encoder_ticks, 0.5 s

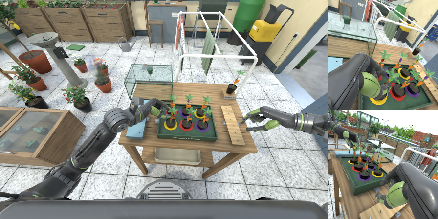R joints 68 99 -92 106 164 -46 -72, 353 -348 121, 2 57 -82, 75 53 39, 10, tips 15 29 124, 15 65 125, 6 43 74, -10 40 66, -21 39 59. L joints 19 26 -35 129 34 -61 75, 412 -20 130, -1 -83 -55, -100 0 1, 9, tips 16 -29 124, 15 -65 126, 6 -42 73, -10 -40 66, -21 -39 59. Torso joints 427. Base. Head 0 52. Camera 97 -3 550, 62 0 -78, 0 -100 0
2823,3175,999,3251,3913,1520,1224,10,15,29,124,15,65,125,6,43,74,-10,40,66,-21,39,59,2267,2348,1653,3514,2430,1359,2899,9,16,-29,124,15,-65,126,6,-42,73,-10,-40,66,-21,-39,59,427,0,0,2048,2047,2634

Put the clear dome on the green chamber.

2823,3175,998,3249,3915,1518,1222,9,15,29,124,15,64,125,6,43,74,-10,40,66,-21,39,59,2429,2388,1658,3420,2533,1265,2828,9,16,-29,124,15,-65,126,6,-43,74,-10,-40,66,-21,-39,59,427,0,0,2048,2048,2633
